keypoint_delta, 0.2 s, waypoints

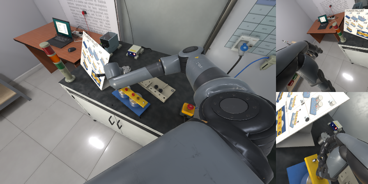R -138 545 493, 0 100 3, 3 -3 100, 8, tips 17 29 108, 25 61 109, 6 45 65, -13 42 58. L -525 123 74, 0 100 0, 48 0 -88, 96, tips 17 13 122, 29 -106 123, 6 -107 125, -18 -107 121. Base. Head -28 54. Camera 674, 0 81 58, 100 0 0

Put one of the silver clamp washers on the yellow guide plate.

R496506502500500508500500492t501503499i500495498m500499501r500500500 L502500499 B500500500
